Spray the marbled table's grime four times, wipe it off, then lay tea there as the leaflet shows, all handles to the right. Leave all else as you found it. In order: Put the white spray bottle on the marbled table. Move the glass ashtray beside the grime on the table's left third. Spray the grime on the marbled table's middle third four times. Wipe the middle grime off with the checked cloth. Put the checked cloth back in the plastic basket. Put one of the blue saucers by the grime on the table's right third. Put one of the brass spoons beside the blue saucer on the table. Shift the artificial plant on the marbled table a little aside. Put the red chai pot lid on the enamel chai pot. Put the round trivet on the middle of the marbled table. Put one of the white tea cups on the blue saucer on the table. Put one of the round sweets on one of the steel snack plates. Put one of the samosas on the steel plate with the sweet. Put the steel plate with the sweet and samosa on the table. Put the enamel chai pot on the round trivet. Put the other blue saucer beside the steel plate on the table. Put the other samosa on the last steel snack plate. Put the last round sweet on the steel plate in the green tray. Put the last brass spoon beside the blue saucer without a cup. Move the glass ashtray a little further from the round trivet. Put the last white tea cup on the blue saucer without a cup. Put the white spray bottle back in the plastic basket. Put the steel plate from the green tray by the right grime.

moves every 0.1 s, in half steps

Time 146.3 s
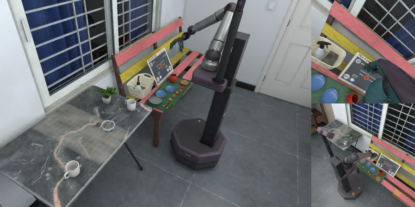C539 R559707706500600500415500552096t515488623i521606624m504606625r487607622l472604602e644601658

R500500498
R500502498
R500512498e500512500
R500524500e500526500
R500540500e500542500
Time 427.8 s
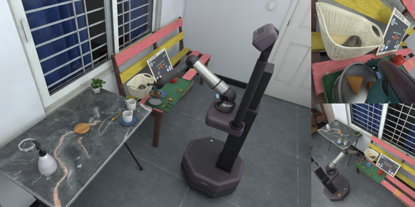C539 R517794650500600500482500598096t515476616i521616619m504616620r488612619l472607600e577679596

R472388412500486500500e526418455
R467398399500486500500e521426449
R465406390500488500500e519436449
R464412386500488500500
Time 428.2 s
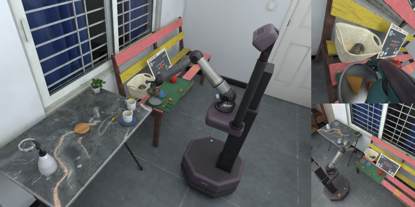C539 R511778634499600500475500597096t515476616i521616619m504616620r488612619l472607600e581666588

R462416383498488500500
R462418381498488500500
R461420381498486500500
R461422381500486500500
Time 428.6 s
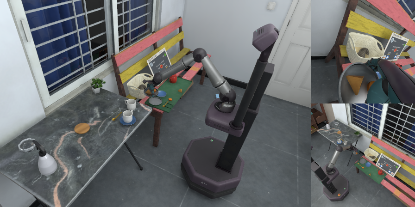C539 R505765616499600500469500595096t515476616i521616619m504616620r488612619l472607600e584658579

R461422381500486500500
R461422379500488500500e509474459
R461420379500488500500t498503501m501495501r501496502
R461420379500488500500
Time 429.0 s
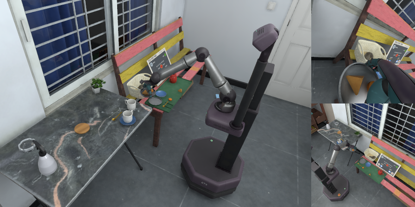C539 R498753597499600500462500593096t516476617i521616619m504616620r488612619l472607600e586653572

R461420381500488500500
R462422381498488500500r501494502
R461420381498486500500
R461420381498486500500
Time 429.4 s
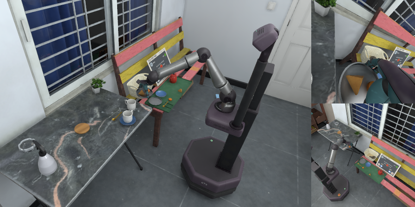C539 R491741578500600500456500590096t516476617i522616619m505615620r488612620l472607600e586651565

R461420379500486500500e487502464
R462422381500488500500
R462422381500488500500
R462422381500488500500
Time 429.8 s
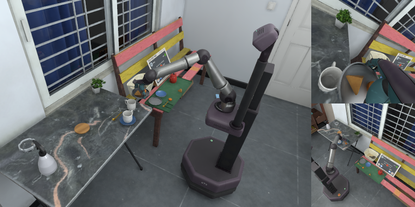C539 R485729559500600500450500587096t516476617i522616619m505615620r488612620l472607600e584651559

R467426390500488500500
R473438408500490500500
R482456435
R490474463
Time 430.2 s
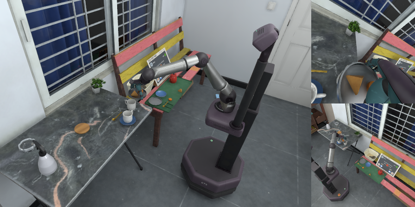C539 R480720545500600500446500584096t516476617i522616619m505615620r488612620l472607600e581653553

hold
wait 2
R502496500
hold
B500502500
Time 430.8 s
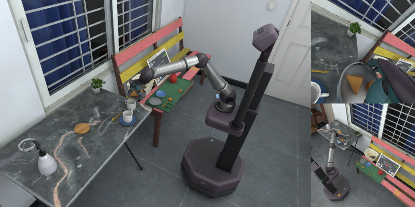C539 R480719544500600500446500584096t516476617i522616619m505615620r488612620l472607600e580654551

B500506500
B500512500
B500518500
B500524500
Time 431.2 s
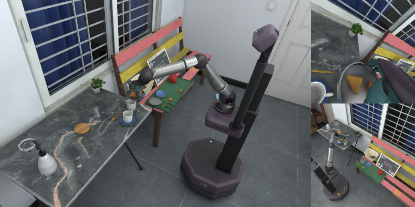C539 R477719540500600500446500584096t516476617i522616619m505615620r488612620l472607600e578654547

B500531500
B500536500
B500541500
B500546500
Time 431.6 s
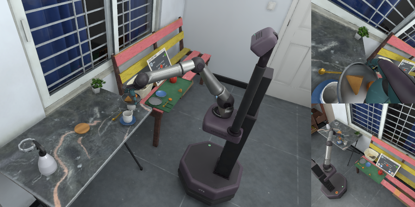C539 R470719526500600500445500584096t516476617i522616619m505615620r488612620l472607600e571654534

B500552500
B500556501
B500559501
B500562500
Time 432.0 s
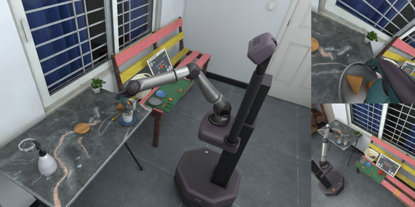C539 R459720505500600500445500584096t516476617i522616619m505615620r488612620l472607600e560654513

Rm500494502 B500566500
B500568500
B500570500
B500571500
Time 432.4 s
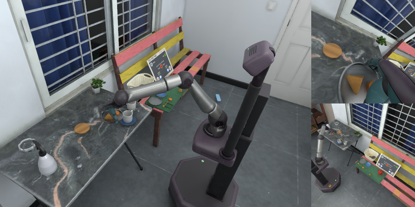C539 R446720479500600500445500584096t516476617i521616619m504615621r488612620l472607600e546654487

B500572501
B500573501
B500573500
B500572500
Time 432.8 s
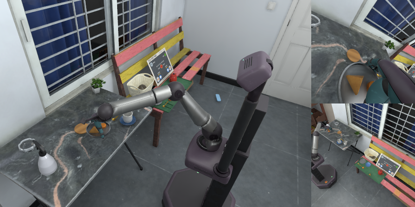C539 R431720451500600500445500584096t516476617i521616619m504615621r488612620l472607600e532654459

B500570500
B500568500
B500565500
B500562501
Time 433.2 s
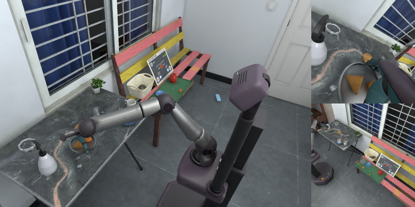C539 R417720424500600500445500584096t516476617i521616619m504615621r488612620l472607600e518654432

B500559501
B500556500
B500551500
B500546500
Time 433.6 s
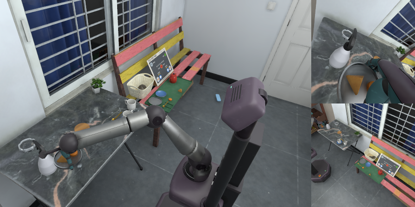C539 R407720405500600500445500584096t516476617i521616619m504615621r488612620l472607600e507654411

B500541500
B500536500
B500530500
B500524500
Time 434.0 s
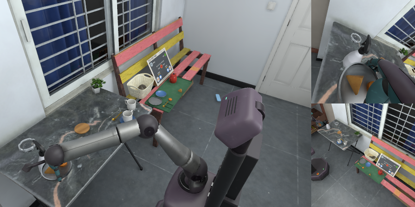C539 R399720388500600500445500584096t516476617i521616619m504615621r488612620l472607600e499654396

B500519500
B500512500
B500506500
hold
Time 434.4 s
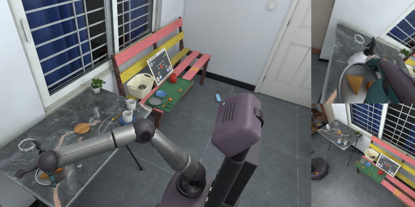C539 R396720383500600500445500584096t516476617i521616619m504615621r488612620l472607600e497654391

hold
hold
hold
R507524506
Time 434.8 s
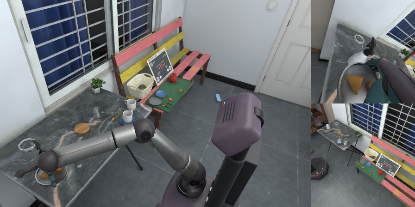C539 R396719383500600500445500584096t516476617i521616619m504615621r488612620l472607600e497654391

R510552510
R515588516
R517614518
R515632516
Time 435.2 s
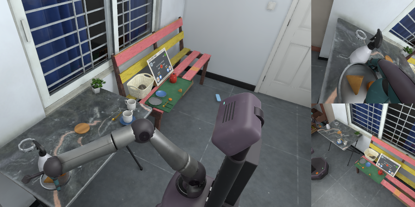C539 R398734385500600500445500584096t516476617i521616619m504615621r488612620l472607600e496655392

R510638510e465536503
R507626504e463540500
R506608501
R504580501
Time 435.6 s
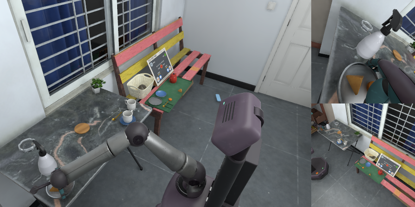C539 R398753386500600500445500584096t516476617i521616619m504615621r488612620l472607600e491660392

R504556501
R502532500
R502514500
hold
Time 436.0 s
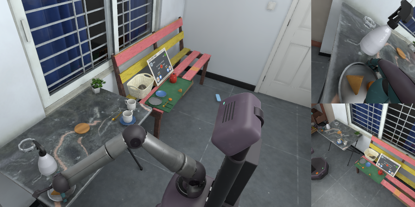C539 R398759386500600500445500584096t516476617i521616619m504615621r488612620l472607600e489663391

hold
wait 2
Rt497502501i500494503m500497501r501497501
Rt499500500i500500501m500500501r500500501
Rt500498498i500502498m500502498r500502499l500502498
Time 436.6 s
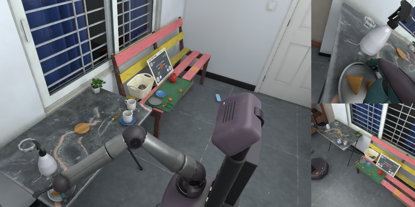C539 R398759386500600500445500584096t516475617i522618618m504616621r488613620l472607600e488663391

Rt503496497i500503497m500504497r500504497l500504497
Rt501492494i499508493m500508492r500513490l499514488
Rt496492492i499510492m500510492r500511491l499512490
Rt497496497i499506495m500507494r500507494l499509491
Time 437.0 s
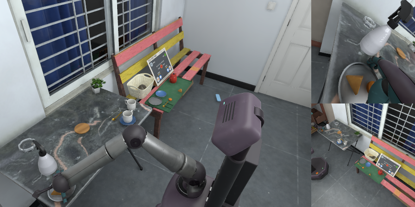C539 R398759386500600500445500584096t516466609i521626611m504625613r488624611l471620590e489663391

Rt498499499i500502498r500505496l499504496
R502484500r500503497l500502498
R502458500
R502424500
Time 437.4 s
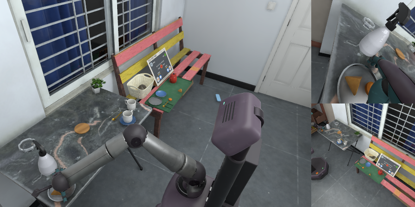C539 R398757386500600500445500584096t515467610i521626610m504627611r488627608l470622587e489662391

R504392501
R502368500
R504356501e537462510
R502352500
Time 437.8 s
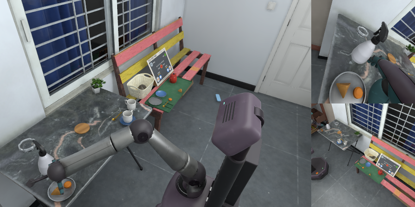C539 R398736386500600500445500584096t515467610i521626610m504627611r488627607l470622587e495656392

R504352501
R504364501
R504384501
R504416501
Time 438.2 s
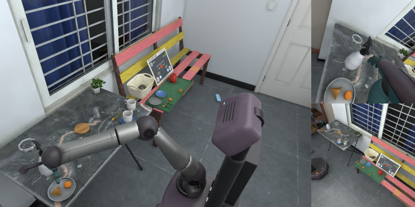C539 R398716386500600500445500584096t515467610i521626610m504627611r488627607l470622587e500652393

hold
hold
R502490500
hold
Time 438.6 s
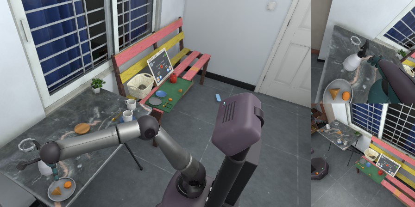C539 R398712386500600500445500584096t515467610i521626610m504627611r488627607l470622587e500651392

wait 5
R504500501
hold
hold
hold
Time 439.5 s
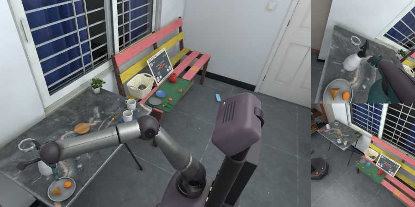C539 R399712386500600500445500584096t515467610i521626610m504627611r488627607l470622587e500651392

hold
B500498500
B500493500
R503496503 B501488500
B502484500
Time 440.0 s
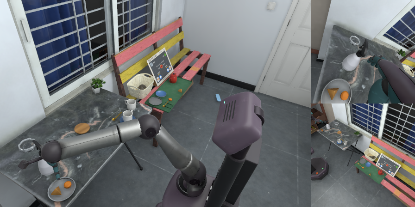C539 R400712388500600500445500584096t515467610i521626610m504627611r488627607l470622587e502651395

B502479500
B502474500
B502470500
B502466500
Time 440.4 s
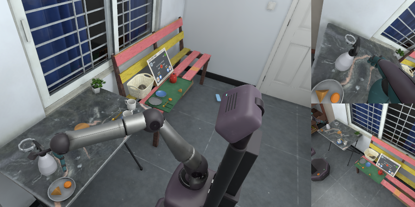C539 R403711397500600500445500584096t515467610i521626610m504627611r488627607l470622587e506651405

B503462500
B503457500
B504453500
B504450500
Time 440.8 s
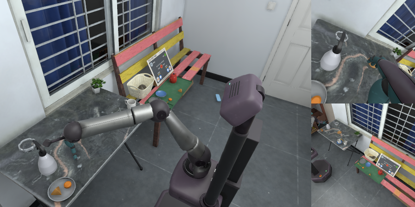C539 R411711415500600500445500584096t515467610i521626610m504627611r488627607l470622587e513651421

B504447500
B504444500
B505440500
B505437500
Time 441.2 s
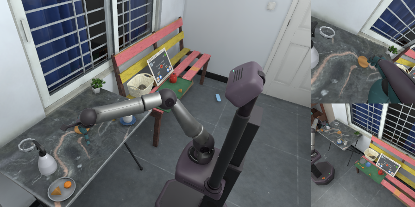C539 R421711437500600500445500584096t515467610i521626610m504627611r488627607l470622587e523651444

B505435500
B505433500
B505431500
B505429500
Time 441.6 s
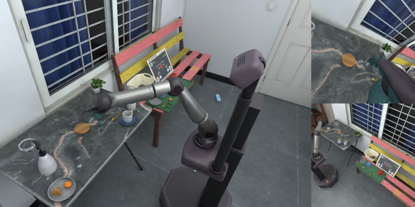C539 R432711464500600500445500584096t515467610i521626610m504627611r488627607l470622587e534651471

B505427500
B506426500
B506425500
B506425500
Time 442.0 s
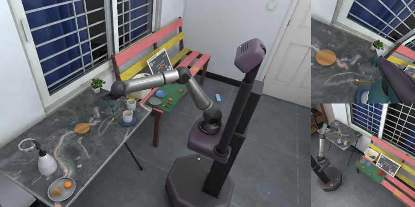C539 R445711494500600500445500584096t515467610i521626610m504627611r488627607l470622587e547651500

B506425500
B506425500
B506425499
B505426499
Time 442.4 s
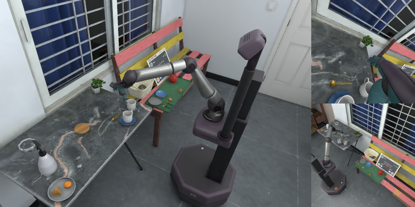C539 R456711520500600500445500584096t515467610i521626610m504627611r488627607l470622587e559651530

B505427500
B505428500
B506430500
B506432500
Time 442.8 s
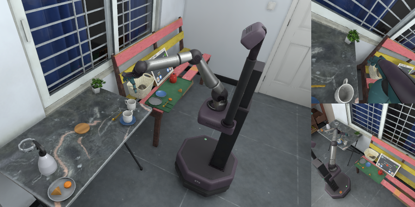C539 R470711553500600500445500584096t515467610i521626610m504627611r488627607l470622587e572651559

B505434500
B504436500
B505439500
B505442500
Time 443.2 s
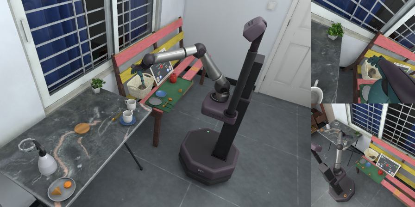C539 R480711576500600500445500584096t515467610i521626610m504627611r488627607l470622587e583651585

B504445500
B504448500
B504452500
B503455500
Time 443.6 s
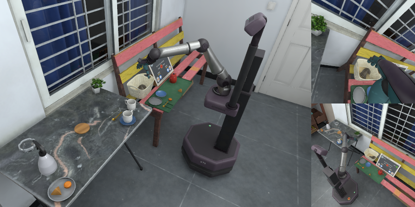C539 R489711598500600500445500584096t515467610i521626610m504627611r488627607l470622587e592651606

B503459500
B503464500
B503468500
B502473500
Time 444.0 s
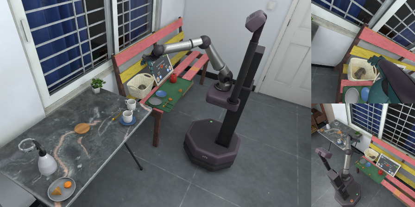C539 R496712615500600500445500584096t515467610i521626610m504627611r488627607l470622587e598651621

B502477500
B501482500
B501486500
B501491500
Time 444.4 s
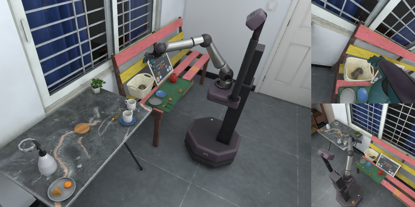C539 R499711623500600500445500584096t515467610i521626610m504627611r488627607l470622587e601651629

B500495500
hold
hold
hold
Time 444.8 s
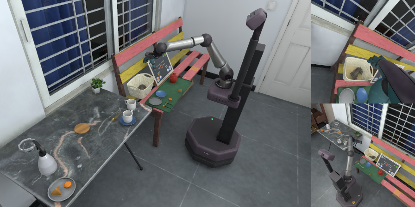C539 R500711624500600500445500584096t515467610i521626610m504627611r488627607l470622587e602651630

hold
R514512521500498500500t500501501i500497502m500498502r500499502l501497503
R525526544500496500500t500508506i500487509m500488509r500489509l502489510
R541544574500492500500t500513508r500488509
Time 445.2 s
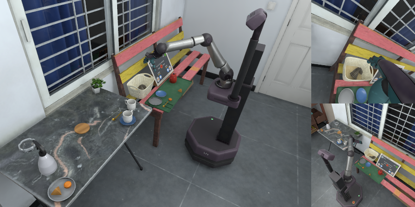C539 R501712625500600500445500583096t515467611i521625611m504626612r488627608l471620589e603650631

R551556595500490500500i500488508m500487508r500487509l501491508
R560566607500488500500t500507504i500489507m500488507r500487507l500490507
R564570612500488500500t500503502i500491506m500493504r500494504l500495504
R563570614500488500500t500503502i500495503m500496503r500495503l500496503
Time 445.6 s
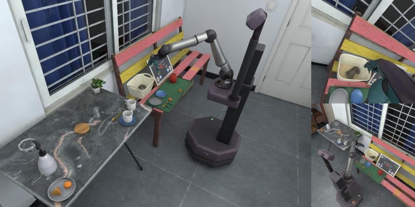C539 R508721639500600500440500580096t515480619i521610622m504610624r488610620l472607600e611644638

R563570614500488500500t500506503i500497501m500497501r500497501l500498502e545482547
R563570614500486500500i500501500m499500500
R565570615500486502500t500503500i500496501m500496500
R565572615500486502500t500499499i500499500m500499500
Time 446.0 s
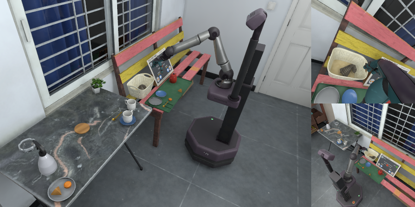C539 R519734660500600500434500575096t515486622i521606624m504606625r488606621l472604602e618642645

R563570614500488500500t500501501i500501500m500501500
R563572614500488500500t500507503i500499501m500499501
R563572614500488500500t500503502i500501500m500500501
R565572615500488500500t500502500i500499500m500498500
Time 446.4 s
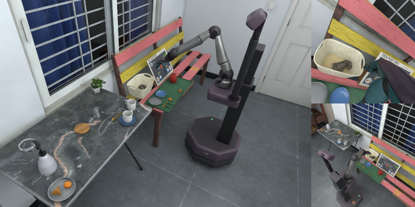C539 R528746678500600500429500570096t515490623i521604625m504605626r488606621l472604603e621642651

R563570614500488500500t500508502i500497501m500498500e508518559
R563572614500488500500t500499500i500501500m500500499
R563572614500486500500t500498500m500501500
R563572614500486500500
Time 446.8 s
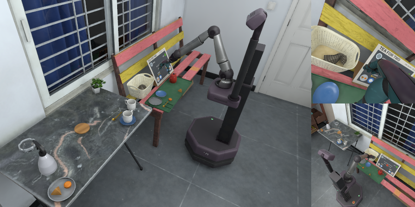C539 R536756693500600500425500566096t515491624i521604625m504604625r488606621l472604603e622645660

R563570614500488502500
R563570614500488502500
R563572614500488502500
R563572614500488500500
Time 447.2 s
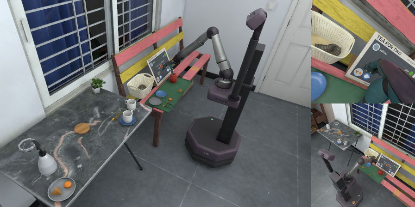C539 R547769713500600500420500559096t515488623i521604625m504605625r488606621l472604603e624651673

R563572616500488500500
R563570614500488500500
R563570614500488502500
R563570614502488502500
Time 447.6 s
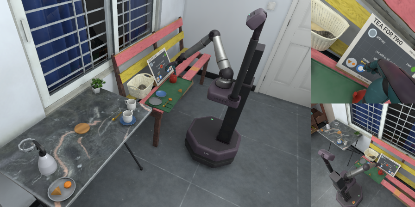C539 R556779729501600499416501554096t515488623i521604625m504605625r488606621l472604603e637665693

R560568611502488502500
R552558597502488502500e613634582
R544546579e592616559
R530528550
